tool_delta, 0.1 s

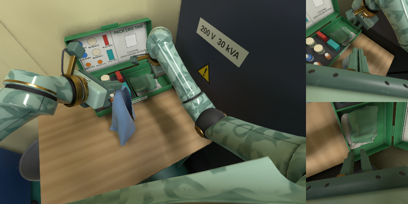R 6 451 455, -7 95 32, -40 -32 86, 17. L -110 320 275, 46 62 64, 80 0 -59, 2. Base. Head -11 56. Camera 616, 0 83 56, 100 0 0

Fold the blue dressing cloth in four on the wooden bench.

R500500500 L501500499500501500503 B500500500 E500500
